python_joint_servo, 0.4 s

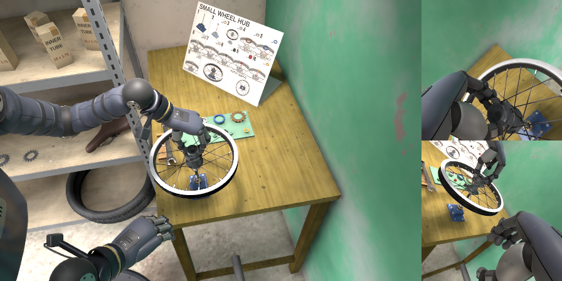R joints 22 28 -61 139 9 -76 32, 348 22 201, 19 17 -97, 70 67 26, 45, tips 15 17 124, 21 77 125, 4 77 125, -12 77 122, -27 80 109. L joints 9 35 -5 125 33 -87 15, 476 265 199, 1 -1 -100, -98 18 -2, 24, tips 17 -26 125, 25 -65 126, 7 -65 125, -10 -43 56, -22 -42 51. Torso joints 778. Base. Camera 475 -289 897, 6 63 -77, 98 -17 -6
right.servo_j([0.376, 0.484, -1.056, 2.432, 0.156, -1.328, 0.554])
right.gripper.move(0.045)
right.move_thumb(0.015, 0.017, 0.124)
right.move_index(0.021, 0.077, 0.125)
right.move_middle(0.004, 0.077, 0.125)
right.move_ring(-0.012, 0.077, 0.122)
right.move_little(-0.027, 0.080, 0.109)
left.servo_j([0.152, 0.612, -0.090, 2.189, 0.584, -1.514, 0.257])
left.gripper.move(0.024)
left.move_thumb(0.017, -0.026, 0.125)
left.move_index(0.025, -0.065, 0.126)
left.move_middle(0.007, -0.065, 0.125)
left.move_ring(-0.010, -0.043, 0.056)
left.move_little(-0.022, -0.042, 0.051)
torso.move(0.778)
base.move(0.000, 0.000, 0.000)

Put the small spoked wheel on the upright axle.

right.servo_j([0.375, 0.485, -1.056, 2.433, 0.156, -1.327, 0.554])
left.servo_j([0.076, 0.592, -0.112, 2.134, 0.529, -1.395, 0.229])
left.gripper.move(0.008)
left.move_thumb(0.020, -0.058, 0.112)
left.move_index(0.022, -0.047, 0.120)
left.move_middle(0.005, -0.050, 0.119)
left.move_ring(-0.010, -0.044, 0.055)
